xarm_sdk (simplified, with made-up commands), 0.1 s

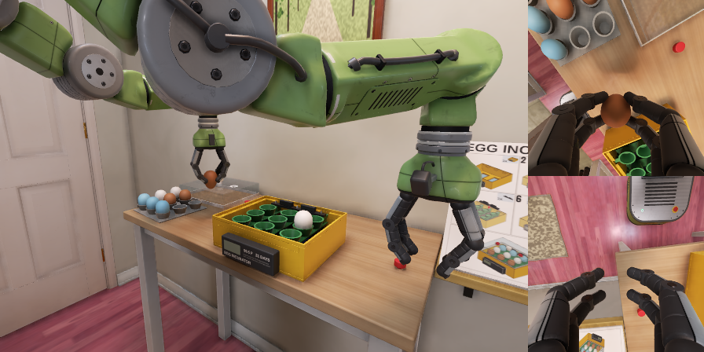R 396 -338 126, 0 0 -100, 0 100 0, 31, tips 18 -24 147, 18 23 147, -18 24 147, -18 -24 147. L 443 257 143, 0 1 -100, 91 -40 0, 20, tips 19 18 146, 18 -19 146, -18 -19 146, -18 18 146. Base. Camera -21 -409 320, 71 67 -21, 69 -73 0
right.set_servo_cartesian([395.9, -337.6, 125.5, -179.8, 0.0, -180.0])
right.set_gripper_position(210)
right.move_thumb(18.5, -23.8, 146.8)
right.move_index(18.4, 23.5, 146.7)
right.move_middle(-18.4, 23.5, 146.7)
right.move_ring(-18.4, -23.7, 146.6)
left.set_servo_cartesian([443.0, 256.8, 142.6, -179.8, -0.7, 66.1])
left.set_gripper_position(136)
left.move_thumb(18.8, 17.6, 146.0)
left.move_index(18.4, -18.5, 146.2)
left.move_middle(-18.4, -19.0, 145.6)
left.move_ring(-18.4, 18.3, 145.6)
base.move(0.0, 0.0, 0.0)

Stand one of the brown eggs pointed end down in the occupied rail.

right.set_servo_cartesian([395.8, -337.6, 125.6, -179.8, 0.1, -180.0])
right.set_gripper_position(211)
right.move_thumb(18.5, -23.3, 146.6)
right.move_index(18.4, 23.4, 146.7)
right.move_middle(-18.4, 23.0, 146.9)
right.move_ring(-18.4, -23.1, 146.9)
left.set_servo_cartesian([445.7, 191.5, 148.6, -180.1, -0.2, 55.1])
left.set_gripper_position(36)
left.move_thumb(18.5, 8.3, 142.8)
left.move_index(18.4, -5.1, 141.3)
left.move_middle(-18.4, -7.6, 141.7)
left.move_ring(-18.4, 6.5, 141.4)
base.move(0.1, 0.0, 0.0)
